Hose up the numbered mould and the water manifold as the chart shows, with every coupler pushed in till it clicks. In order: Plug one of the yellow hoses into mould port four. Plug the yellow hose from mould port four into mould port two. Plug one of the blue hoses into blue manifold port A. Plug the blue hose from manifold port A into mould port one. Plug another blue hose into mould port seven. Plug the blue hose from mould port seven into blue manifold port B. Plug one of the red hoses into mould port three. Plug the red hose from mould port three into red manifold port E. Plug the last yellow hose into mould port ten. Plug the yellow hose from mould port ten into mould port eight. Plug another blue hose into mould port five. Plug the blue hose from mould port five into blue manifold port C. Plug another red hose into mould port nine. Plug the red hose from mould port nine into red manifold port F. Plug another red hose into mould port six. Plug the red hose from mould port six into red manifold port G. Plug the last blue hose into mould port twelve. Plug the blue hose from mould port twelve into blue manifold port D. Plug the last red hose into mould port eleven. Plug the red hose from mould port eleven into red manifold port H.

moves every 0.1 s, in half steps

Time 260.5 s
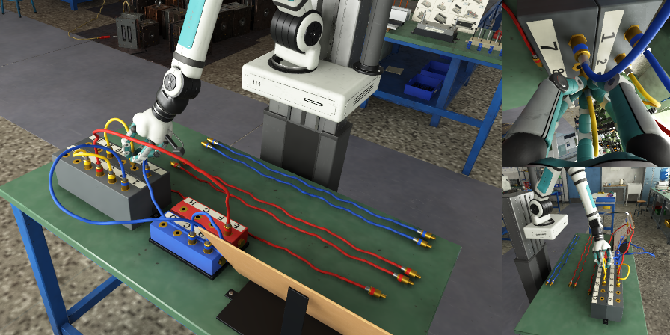C536 R434665487448585505415448501012t500488646i513498646m507513647r489511647l488495647e503520517

R500518508
R501520510
R501520510503498503500
R501518510
hold
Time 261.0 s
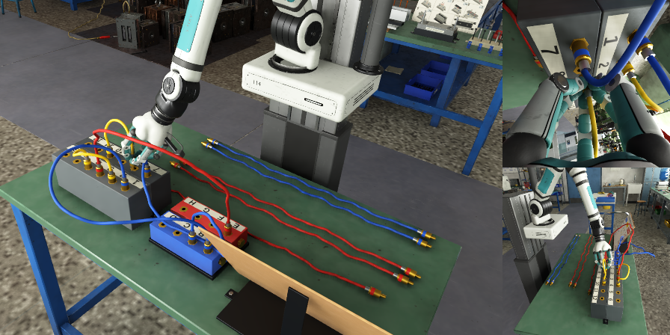C536 R434666487448585507415448501012t500489646i513500646m506514647r489510647l488495647e502522516

hold
R501508510
R501500510
R500500508
hold
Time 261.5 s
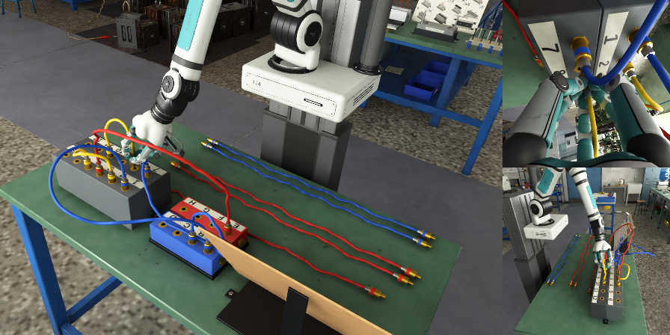C536 R434666487448585507414448501012t500489646i513500646m506514647r488510647l488494647e502521516

hold
R503502509
R504502510
R504502510
hold
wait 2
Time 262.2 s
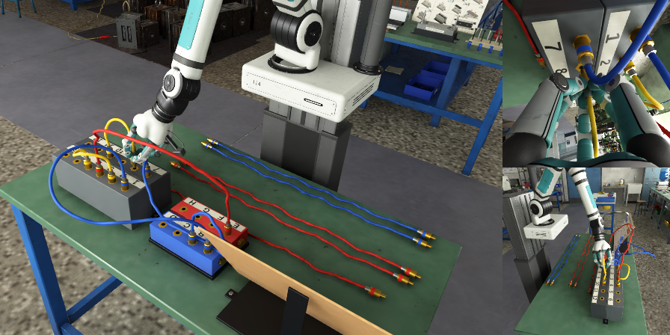C536 R434665488448585507415448501012t500489646i513500646m506514647r488510647l488494647e503521517

R499504504509498497500
R497506500513498493500
R500510500510500493500
R501512504
R501514507
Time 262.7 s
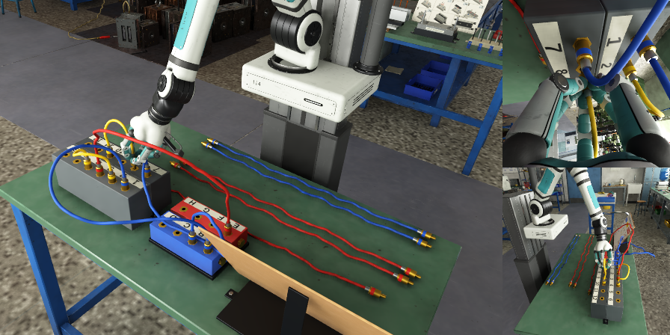C536 R434666487452587512412452498012t500489646i512500646m506514647r488510647l488494647e502522515

R501518507501498501500
hold
hold
hold
hold
R500512508500498500500t500517489i476504483m486476482r519481482l524510482
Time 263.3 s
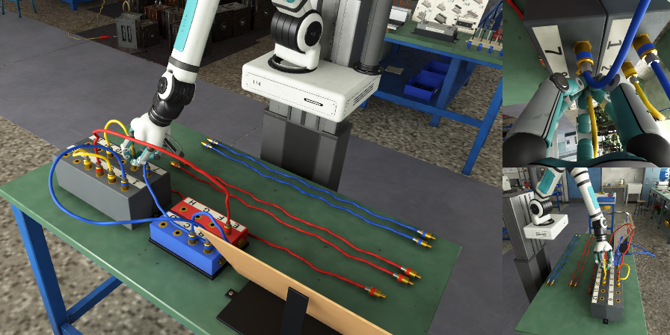C536 R434667487452587511412452498012t500489646i512500646m506514647r488510647l489494647e501522515

Rt500525481i466507470m480467468r525472469l534514469
R500516508t500527479i464508467m479465465r526470466l536514466
R501520507501498501500
R501522507i466506469
R500524508i466505470r528472467l535515466
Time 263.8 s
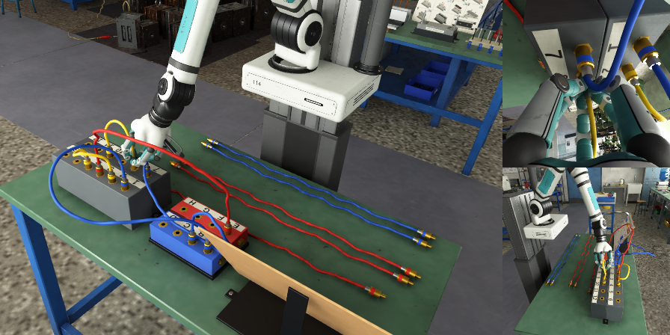C536 R434668487452587510412452499010t500491645i510503643m504514646r487508646l489494646e500523514

R500530508
R500532508
R498528510
hold
hold
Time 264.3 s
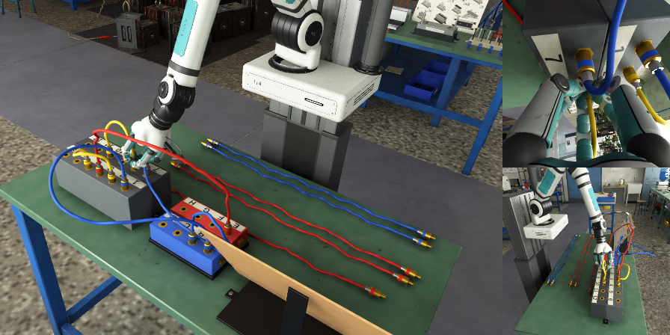C536 R434670487452587511412452499010t500492644i510504643m503515646r487508646l489494646e499524513

R498518510
R498514510
R498510510
R500506508
R500504508
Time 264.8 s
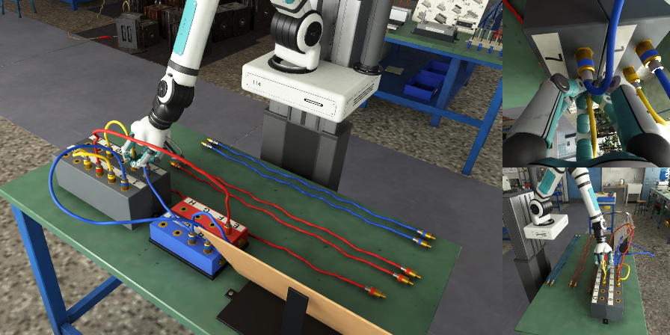C536 R434669487453587511412453499010t500492644i510503643m504514646r487507645l489494646e500524514

R500502508
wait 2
Rt500521484i470505475m482468470r524474472l532514471
Rt500508493i485501489m491481485r515486486l517509486
Rt500491500i505495500m503499497r502503498l496502498
Rt500486502i513492503m508506500r497510501l488499501
Rt500487502i515491504m509506500r497513502l487500501
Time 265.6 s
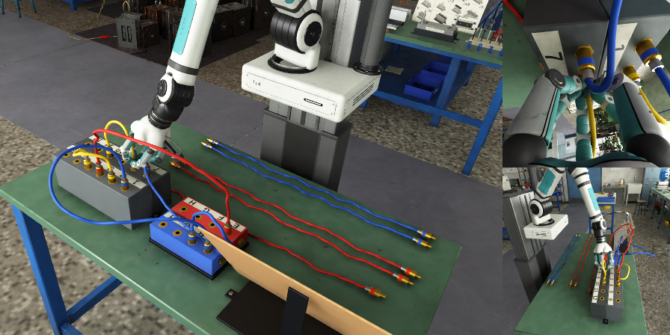C536 R434669487453587510412452499017t500484644i515502643m507516645r486509644l486494645e500523514

Rt500492502i512487504m510506501r497513503l489499502
R500506506501500501500i507488503m505502501r501512502l496499501
R500504506i504490502m501500501
Ri501494501r502506500l501500500
Rm499499500r501502500
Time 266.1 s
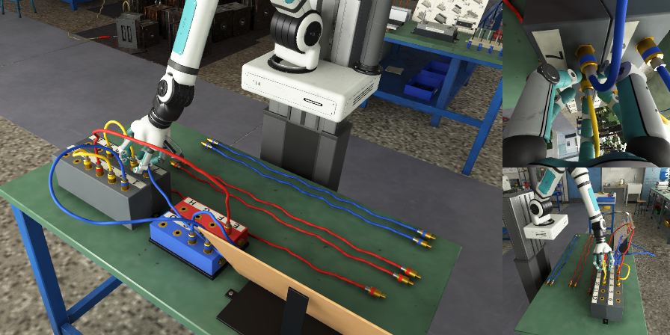C536 R434669488452587510412452499035t500476646i527489648m514520647r486524647l477493647e500523514

Ri498498500l501500500
Ri497500500r501499500
Ri497501499r501498500
R501486504t500496500i502500499m503503500r498501500l496498500
R501458504t500495500i503499499m503504500r496503500l495498500
R503440503500498497500i504499499r496503500
R507442504499500490500r497503500
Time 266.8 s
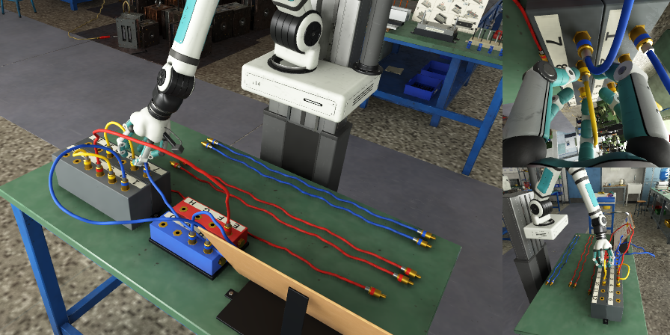C536 R434662488453588510412453498041t500472646i528489647m517523647r483525647l473491647e505519518

R508450503497500486500i500502500r498501500
R507452502497500483500
R508450503497498480500
R511448503497494477500r501500500
R514446503498492475500
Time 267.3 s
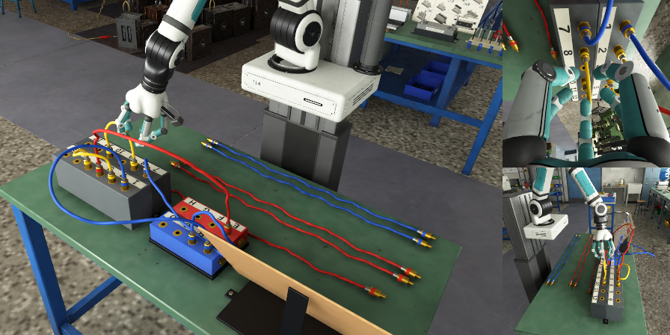C536 R437648488468594507405468498044t500471646i528491647m517523647r481525647l472491647e512512528

R513438502499484473500r502499500
R510418502505462476500r501498500
R508400503510442482500
R523406506513428487500r501499500
R538430508513420490500
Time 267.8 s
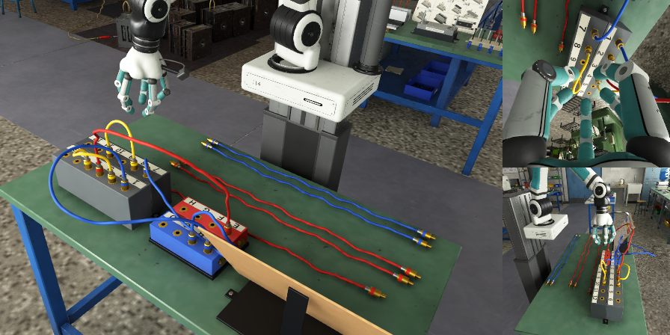C536 R441626488484599504410487458042t500471646i528491647m517523647r483524647l472491647e522508537

R554480512513416490500
R565530515513414490500
R568562515511414492500
R566572514511414492500
R563574514509412492500
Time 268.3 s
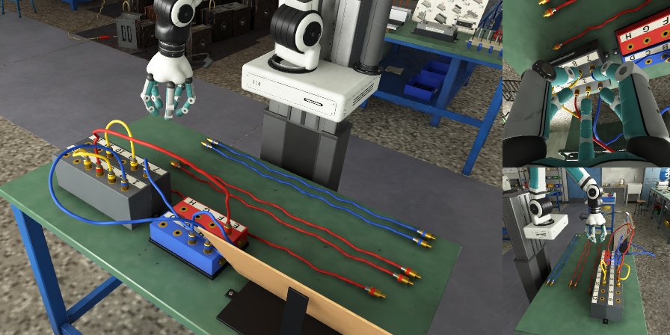C536 R458633490489599504467500405042t500471646i528491647m517523647r483524647l472491647e528506540

R563576514509414492500
R565576515507414493500
R562576515506414492500
R562576515506414492500
R561574514506414492500
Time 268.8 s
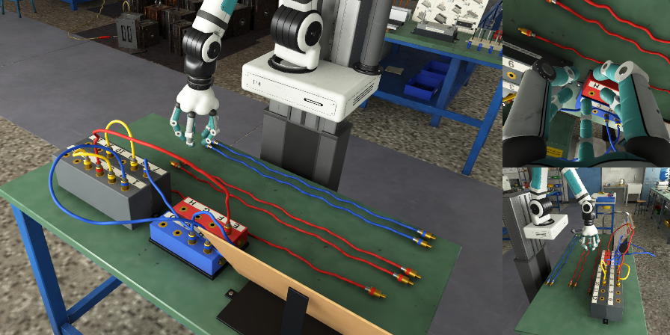C536 R475654493493600504547507412042t500471646i528491647m517523647r483524647l472491647e523508534

R555564511504424493500
R545552509503440494500
R527530507500464497500
R510510507
hold
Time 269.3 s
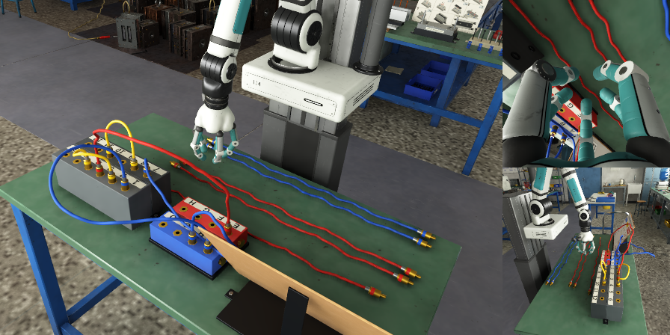C536 R485665495495600504581506442042t500471646i528491647m517523647r483524647l472491647e519511527

R500500503
hold
B496498500
B488493500
B478487500
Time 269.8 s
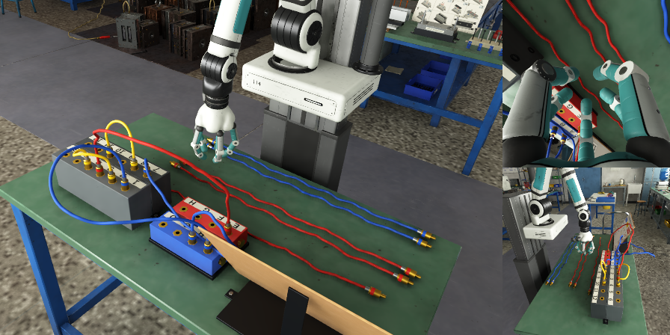C536 R485665497495600504581506442042t500471646i528491647m517523647r483524647l472491647e519511530

B469481500
B462476500
B455473500
B450470500
B446467500
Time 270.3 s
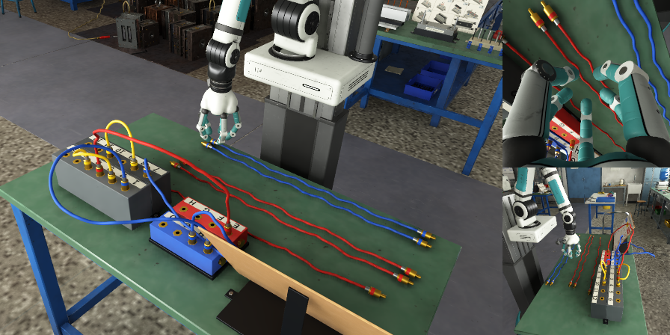C536 R487665523496600504581506442042t500471646i528491647m517523647r483524647l472491647e521510555

B443466500
B442466500
B444466500
B446467500
B450469500
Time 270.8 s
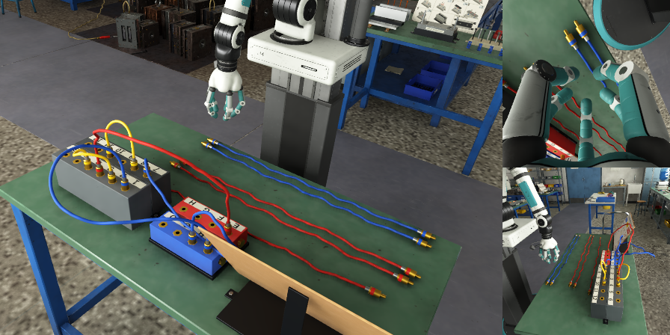C536 R489665558496600504581506442042t500471646i528491647m517523647r483524647l472491647e524511590

B455473500
B462477500
B470482500
B478487500
B484492500
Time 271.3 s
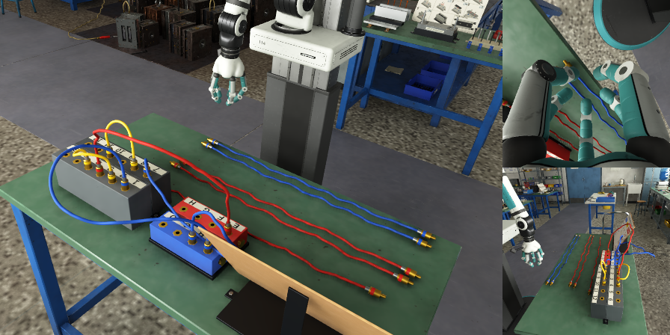C536 R491664581495600503581506442042t500471646i528491647m517523647r483524647l472491647e524511611

hold
hold
hold
hold
hold
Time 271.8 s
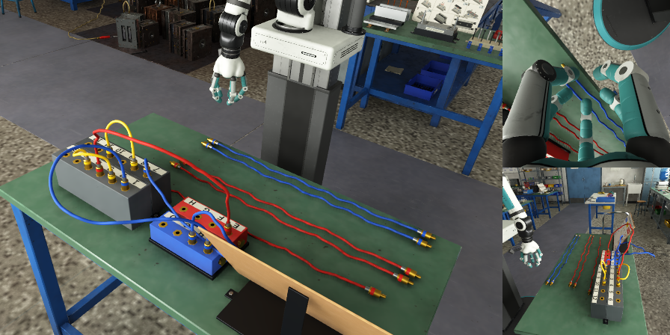C536 R491665582496600504581506442042t500471646i528491647m517523647r483524647l472491647e524511612

hold
hold
hold
R488518481501500501500
R474536459
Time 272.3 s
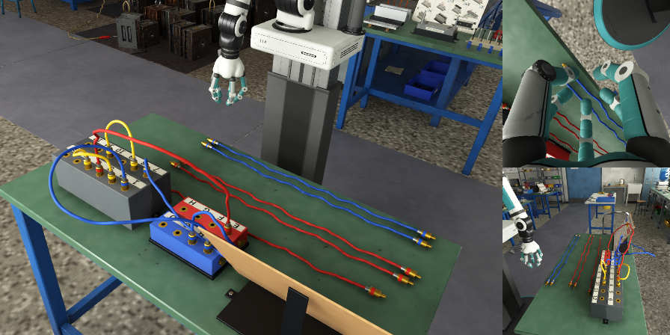C536 R490666580495600504581506442042t500471646i528491647m517523647r483524647l472491647e522512610

R461554437503500503500
R454564427503500506500
R453572423503500506500
R456572431503500506500
R471566456
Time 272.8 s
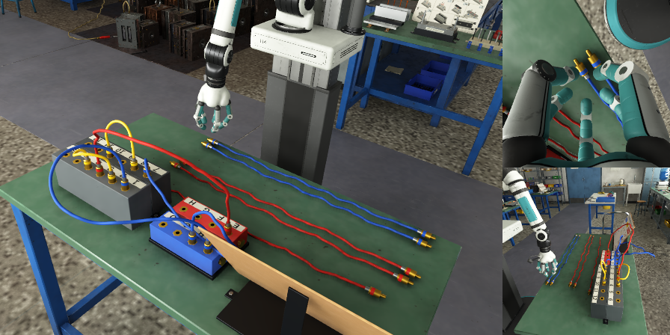C536 R478683562492599507581511442042t500471646i528491647m517523647r483524647l472491647e509528590

R486554480
R497532494
hold
R500502503499500501500
hold
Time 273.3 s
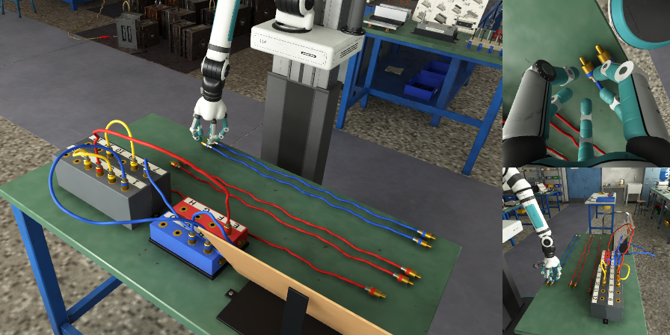C536 R477691559491599507581512442042t500471646i528491647m517523647r483524647l472491647e506535585

hold
R500500500
hold
R500512500500504500500
R500532497500510500500
R500540497499510501500
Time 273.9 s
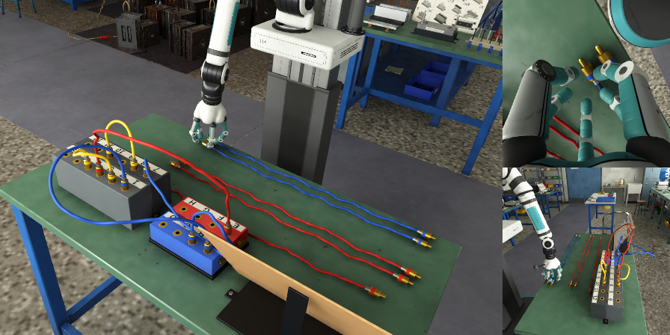C536 R476695558491599508578512438042t500471646i528491647m517523647r483524647l472491647e505537583

R500532500499506501500
R499522501
R496518501
R493514498
R490510493
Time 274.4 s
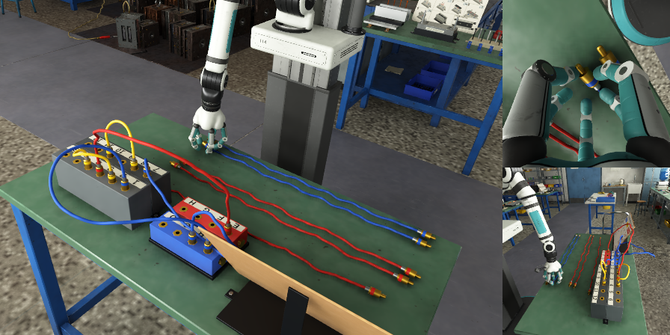C536 R476699558491599507577512437042t500471646i528491647m517523645r483524647l472491647e503541580

R489506489
R489502489
R494492494m499503502
R501478499
R507468507m499503502
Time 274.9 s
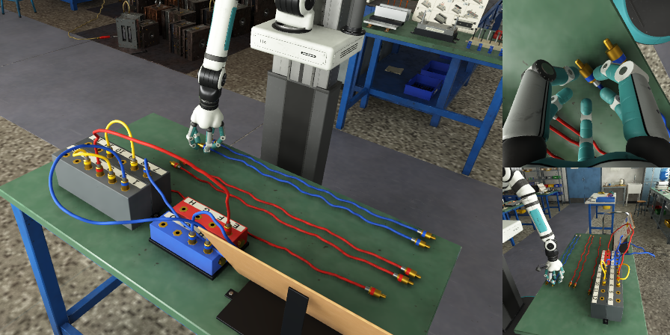C536 R475695556491599507577512437043t500471647i528491647m517524647r483524647l472491647e503540581

R507462516m499501500
R504470516m500499499
hold
hold
hold
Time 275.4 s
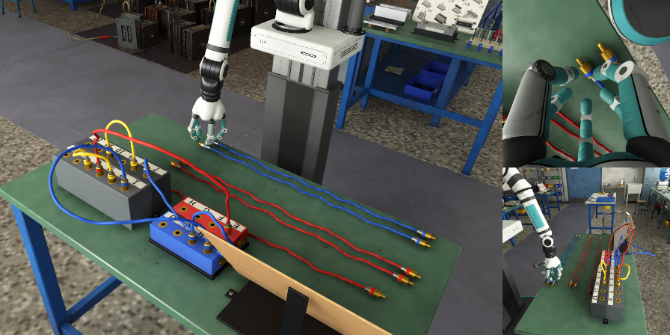C536 R475690558490599507577512437042t500471647i528491647m517523646r483524647l472491647e506535584

hold
hold
R500500500
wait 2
R500502500
hold
R501506501500498500500
R504520510500490500500
R505536517500484500500
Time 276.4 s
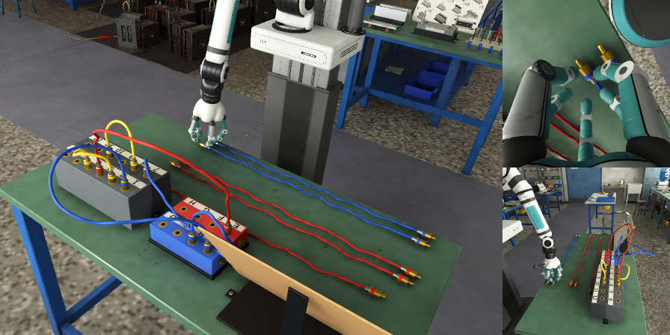C536 R476693559490599507580512441042t500471647i528491647m517523646r483524647l472491647e505536584

R504534513500488500500
R501522507
R499514501500500500500
R499512501
R499510501
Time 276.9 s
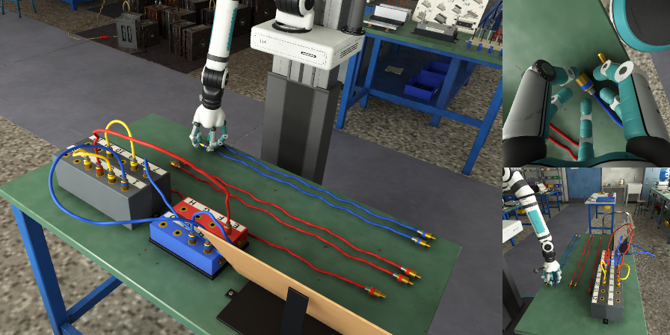C536 R476698560490599507582512444042t500471647i528491647m517523646r483524647l472491647e503540581

R497508503
R499508504
R499510504
hold
hold
